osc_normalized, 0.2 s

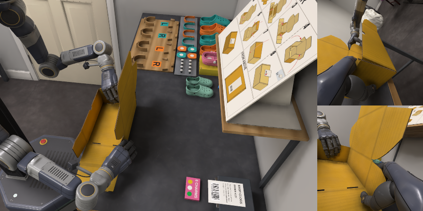R 574 -154 803, 0 69 -73, 54 61 58, 41, tips 21 28 122, 21 84 125, 4 83 125, -12 78 122, -28 80 109. L 489 107 810, 41 -17 -90, -5 98 -21, 4, tips 14 -36 124, 22 -54 124, 5 -56 125, -12 -59 121, -27 -62 109. Base. Camera 760 -646 1618, -6 68 -73, 99 12 2

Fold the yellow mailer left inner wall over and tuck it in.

[0.000, 0.000, 0.000, 0.000, 0.000, 0.000, -0.02, 0.000, 0.000, 0.000, 0.000, 0.000, 0.000, 0.000, 0.000, 0.000, 0.000, 0.000, 0.000, 0.000, 0.000, 0.000, 0.006, 0.005, 0.002, -0.043, -0.007, 0.002, 1.00, 0.000, 0.000, 0.000, 0.000, 0.000, 0.000, 0.000, 0.000, 0.000, 0.000, 0.000, 0.000, 0.000, 0.000, 0.000, 0.000, 0.000, 0.000]
